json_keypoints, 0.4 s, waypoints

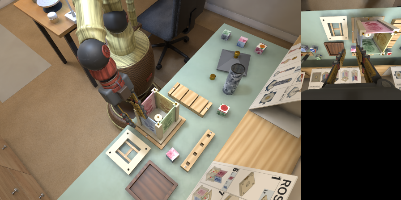R 459 -391 212, 36 -4 -93, 9 100 0, 38. Camera 723 -582 848, -35 38 -86, 82 57 -9
{"arm": {"points": [415.4, -386.1, 324.2, 456.0, -419.4, 212.5, 461.5, -361.7, 212.3]}}

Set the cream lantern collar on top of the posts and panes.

{"arm": {"points": [419.2, -501.8, 236.1, 437.1, -535.8, 117.9, 443.3, -472.1, 117.9]}}
